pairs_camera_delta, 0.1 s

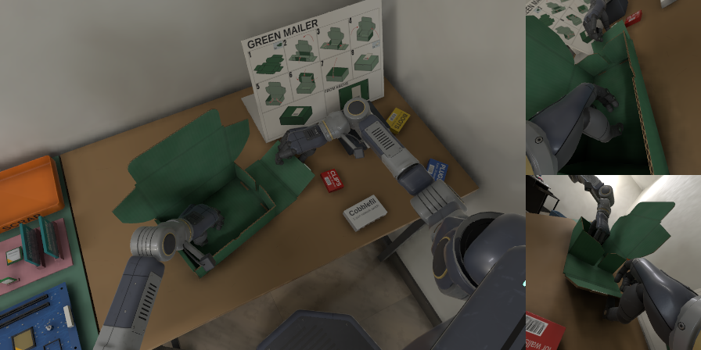R 63 -30 985, -49 57 66, -80 2 -60, 18, tips 17 23 107, 17 71 108, 6 43 74, -10 40 66, -21 39 60. L -137 150 902, 1 47 88, -51 76 -40, 32, tips 15 -25 124, 24 -73 126, 7 -70 125, -10 -40 66, -21 -39 60. Base. Camera 883, -1 -47 -88

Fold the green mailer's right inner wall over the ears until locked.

R: position x=+0 y=-1 z=-1 rotation rx=+0.0 ry=+0.1 rz=+0.0 grip=+1 thumb thumb_x=+0 thumb_y=+0 thumb_z=+0 index index_x=+0 index_y=+0 index_z=+0 middle middle_x=+0 middle_y=+0 middle_z=+0 ring ring_x=+0 ring_y=+0 ring_z=+0 little little_x=+0 little_y=+0 little_z=+0 | L: position x=-2 y=+6 z=+6 rotation rx=-0.4 ry=+0.0 rz=+0.3 grip=+10 thumb thumb_x=-2 thumb_y=+10 thumb_z=+1 index index_x=-1 index_y=+1 index_z=+1 middle middle_x=+0 middle_y=+0 middle_z=+0 ring ring_x=+0 ring_y=+0 ring_z=+1 little little_x=+0 little_y=+0 little_z=+0 | base forward=+0 left=+0 turn_left=+0.0
